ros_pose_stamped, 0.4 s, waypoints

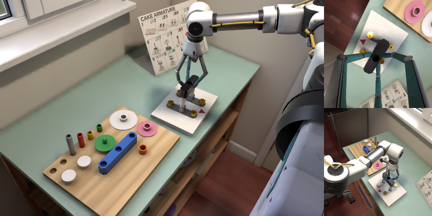R 478 -531 147, 0 0 -100, 100 7 0, 35, tips 0 -30 199, 18 11 198, -18 11 199. Base. Camera 86 277 830, 39 -62 -69, -81 -58 7
pose: {position: {x: 0.4784, y: -0.5312, z: 0.1469}, orientation: {x: -0.683, y: -0.731, z: 0.001, w: 0.002}}
gripper: {position: 0.0353}
thumb: {thumb_x: 0.0000, thumb_y: -0.0295, thumb_z: 0.1991}
index: {index_x: 0.0182, index_y: 0.0112, index_z: 0.1984}
middle: {middle_x: -0.0180, middle_y: 0.0114, middle_z: 0.1987}
base: {forward: 0.0000, left: 0.0000, turn_left: 0.000}

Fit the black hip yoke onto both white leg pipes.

pose: {position: {x: 0.4780, y: -0.5307, z: 0.1321}, orientation: {x: -0.683, y: -0.731, z: 0.002, w: 0.002}}
gripper: {position: 0.0199}
thumb: {thumb_x: 0.0000, thumb_y: -0.0152, thumb_z: 0.1959}
index: {index_x: 0.0172, index_y: 0.0021, index_z: 0.1970}
middle: {middle_x: -0.0168, middle_y: 0.0015, middle_z: 0.1972}
